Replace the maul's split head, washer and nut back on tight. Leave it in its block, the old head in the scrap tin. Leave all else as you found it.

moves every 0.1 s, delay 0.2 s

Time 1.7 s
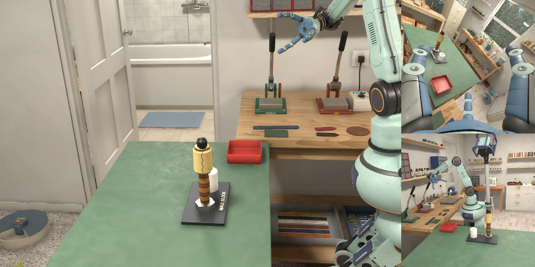C524 R573584661420512441440493580142t500418647i571541647m429541647e632536621

hold
B501503500
B504509500
B507518500
B510525500
B511528500
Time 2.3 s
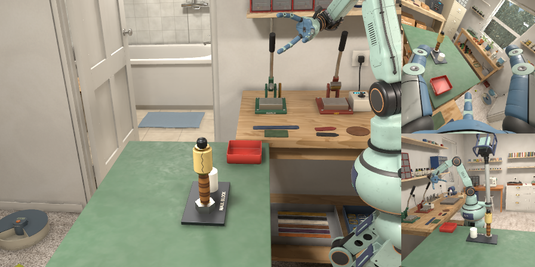C524 R572584659420512441440493580142t500418647i571541647m429541647e631536620

B510527500
B508522500
B505513500
hold
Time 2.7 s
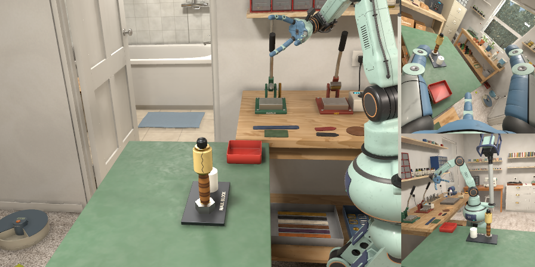C524 R563584649420512441440493580142t500418647i571541647m429541647e623536611

hold
hold
hold
hold
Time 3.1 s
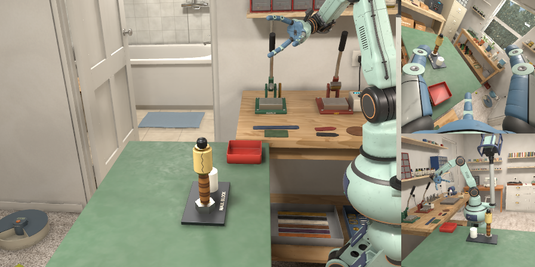C524 R562584648420512441440493580142t500418647i571541647m429541647e621536608

hold
hold
R490503491499495498500t500502500i498499500m502499500
R479506480498491495500t500512500i490494500m510494500
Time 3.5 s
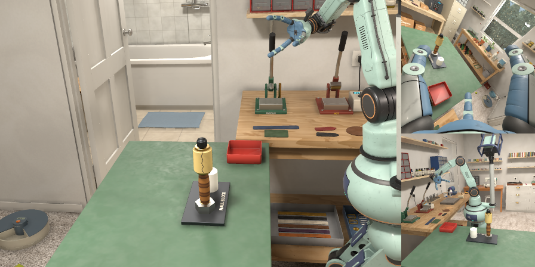C524 R562584648420512441440493580142t500418647i571541647m429541647e621536608

R472510472498487492500i490494500m510494500
R470512468499485490500t500510500i491495500m509495500
R472513467500485489500t500507499i491495499m509495499
R474514466501486488500t500506500i491495500m509495500
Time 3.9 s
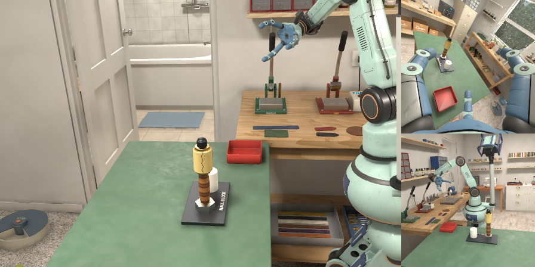C524 R553587638431517429428501570125t500429647i561535647m439535647e617536608

R477515467502486487500t500505500i491495500m509495500
R479515467503486486500t500506500i490494500m510494500
R480515468504487486500t500507500i490494500m510494500
R481515468506488486500t500508500i490494500m510494500
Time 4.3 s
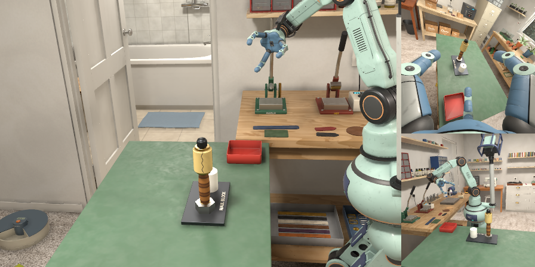C524 R542594623453529417416514553106t500436647i552530647m448530647e611537607

R483514469507489487500t500508500i490494500m510494500
R484514469508489487500t500508500i490494500m510494500
R484515469510489487500t500508500i496498500m504498500
R484514470511489488500t500508500i495498500m505498500
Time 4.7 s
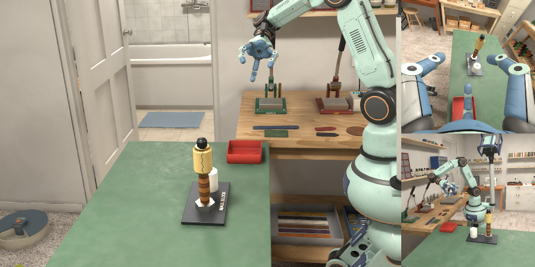C524 R535601609476544414412528539081t500446647i540523647m460523647e605539604

R484514470512490489500t500511500
R484514471513491490500t500504499i492496498m508496498
R484512471515492491500t500517496i477486492m523486492
R482511471516493492500t500504499i495497499m505497499
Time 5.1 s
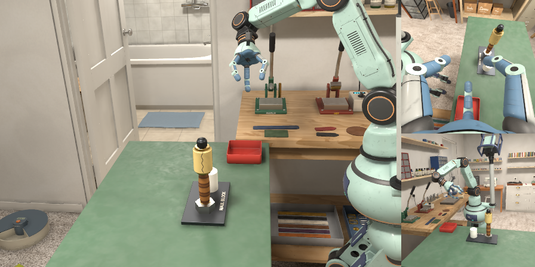C524 R529607596499560420413538530066t500457647i534520647m466520647e598540600

R481510471516494493500t500502501i506503502m494503502
R480510469518495495500
R479508468519496497500
R477506467519496499500
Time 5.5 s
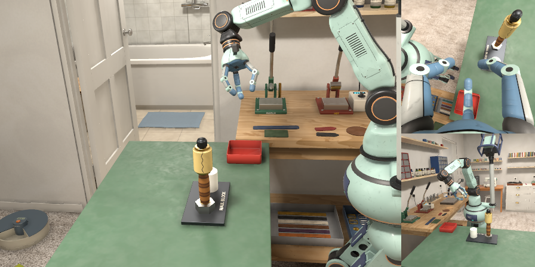C524 R522613584515577438414542531052t500462646i528516646m472516646e591542594

R475504466518498501500
R473503463519499503500
R471500459519501505500
R470498456518502507500
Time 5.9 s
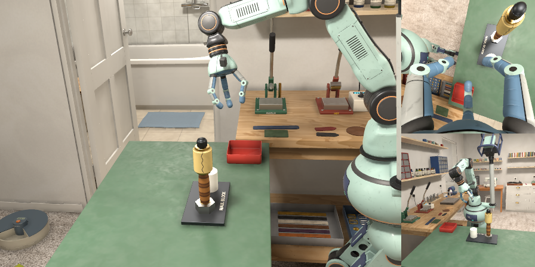C524 R511616570518591462413533537061t500461647i533519647m467519647e586544585

R471497454516504509500
R471497452514507509500
R473500455512510509500
R476504460510512507500
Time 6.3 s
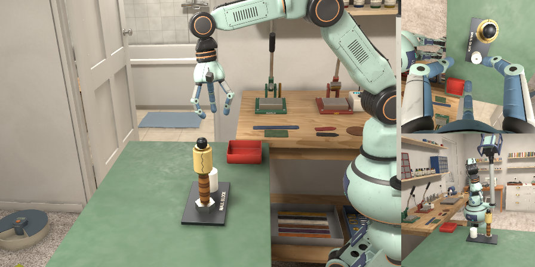C524 R498615551508599487413513547061t500461647i533519647m467519647e580547574

R482508471506513504500
R489510484503511501500
R495507495501507500500
hold
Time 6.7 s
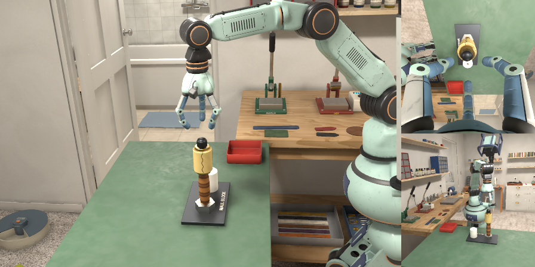C524 R489617536500600499422500563061t500461647i533519647m467519647e573554563

R500501500
hold
hold
hold
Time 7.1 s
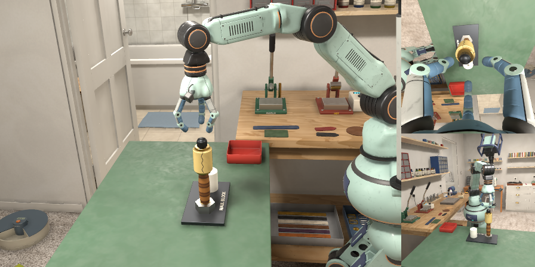C524 R488619536500600500425500566061t500461647i533519647m467519647e571555562

R504513498t500505500i495497500m505497500
R507525495
R506528496t500505500
R502524499t500505500i495497500m505497500
R500515500t500505500i495497500m505497500
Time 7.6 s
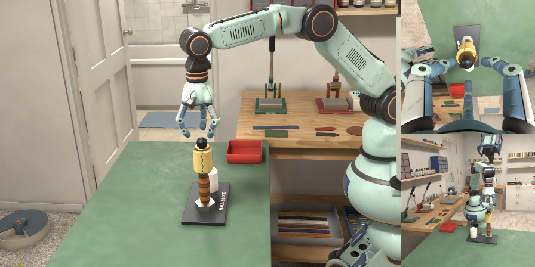C524 R490624535500600500425500566054t500465647i530518647m470518647e572555562

R499505500t500505500i495497500m505497500
Rt500505500i495497500m505497500
Rt500505500i495497500m505497500
Rt500505500i495497500m505497500
